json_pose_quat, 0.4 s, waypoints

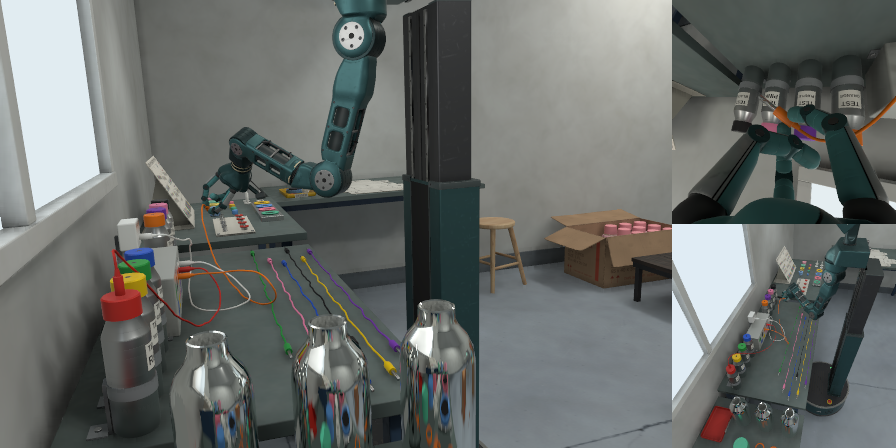R 446 -325 199, 62 -30 -73, 62 75 22, 21, tips 0 30 107, 12 7 152, -12 7 152. Base. Camera 497 1277 447, -25 -95 -20, -96 26 -5
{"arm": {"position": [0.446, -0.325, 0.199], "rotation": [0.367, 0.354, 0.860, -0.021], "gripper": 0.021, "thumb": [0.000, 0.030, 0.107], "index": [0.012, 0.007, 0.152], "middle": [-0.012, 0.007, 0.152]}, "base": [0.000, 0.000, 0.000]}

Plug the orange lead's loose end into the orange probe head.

{"arm": {"position": [0.506, -0.283, 0.270], "rotation": [0.451, 0.497, 0.716, 0.191], "gripper": 0.006, "thumb": [0.000, 0.029, 0.106], "index": [-0.003, -0.001, 0.143], "middle": [0.003, -0.001, 0.143]}}
